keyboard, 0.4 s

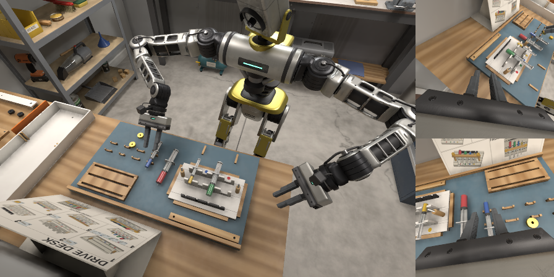R -224 671 490, -21 69 -69, -96 0 29, 30. L 205 601 245, -73 67 -14, -19 0 98, 22. Base. Camera 771, 0 79 62, 100 1 0

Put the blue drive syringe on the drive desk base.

R> a2 f10 s3 L> d1 r1
